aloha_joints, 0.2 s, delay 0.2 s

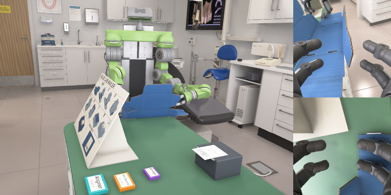R joints -4 8 70 37 31 -104 -143, 689 -167 764, 49 -1 -87, -87 2 -49, 43, tips 18 -30 131, 18 29 131, -18 31 131, -18 -30 131. L joints 28 -17 78 39 133 -140 46, 498 159 792, 18 -95 -24, -96 -13 -23, 62, tips 18 39 140, 18 -39 140, -18 -40 140, -18 39 140. Torso joints 462. Base. Camera 1882 -158 1216, -96 12 -27, 11 99 3
[0.493, -0.295, 1.359, 0.675, 2.317, -2.448, 0.802, 0.49, 0.018, 0.039, 0.140, 0.018, -0.039, 0.140, -0.018, -0.040, 0.140, -0.018, 0.039, 0.140, -0.062, 0.143, 1.229, 0.643, 0.536, -1.818, -2.495, 0.34, 0.018, -0.030, 0.131, 0.018, 0.029, 0.131, -0.018, 0.031, 0.131, -0.018, -0.030, 0.131, 0.462, 0.000, 0.000, 0.000]

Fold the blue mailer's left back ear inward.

[0.454, -0.308, 1.350, 0.708, 2.264, -2.377, 0.771, 0.49, 0.018, 0.039, 0.140, 0.018, -0.039, 0.140, -0.018, -0.040, 0.140, -0.018, 0.039, 0.140, -0.024, 0.141, 1.202, 0.654, 0.535, -1.776, -2.556, 0.36, 0.018, -0.030, 0.131, 0.018, 0.031, 0.132, -0.018, 0.033, 0.132, -0.018, -0.030, 0.131, 0.462, 0.000, 0.000, 0.000]
